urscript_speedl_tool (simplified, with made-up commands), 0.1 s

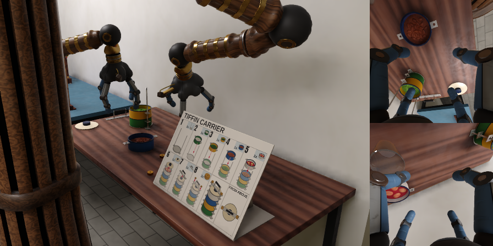R 27 405 1345, 15 82 55, 27 -57 78, 133, tips 0 -76 179, 76 0 179, 0 77 179, -76 0 179. L -270 403 1375, 6 99 12, -47 13 -88, 134, tips 0 77 179, 77 0 179, 0 -76 179, -77 0 179. Base. Camera 581, 0 34 94, 100 0 0

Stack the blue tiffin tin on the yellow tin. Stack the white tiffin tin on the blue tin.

right: speedl(in_tool([-0.177, -0.010, 0.044, 0.65, -0.07, 0.11]), a=5)
right: rq_move(81)
right: set_thumb([0.000, 0.000, 0.000])
right: set_index([0.000, 0.000, 0.000])
right: set_middle([0.000, 0.000, 0.000])
right: set_ring([0.000, 0.000, 0.000])
left: speedl(in_tool([0.217, 0.044, 0.073, -0.25, -0.08, -0.63]), a=5)
left: rq_move(80)
left: set_thumb([0.000, 0.000, 0.000])
left: set_index([0.000, 0.000, 0.000])
left: set_middle([0.000, 0.000, 0.000])
left: set_ring([0.000, 0.000, 0.000])
set_base([0.000, 0.000, 0.00])
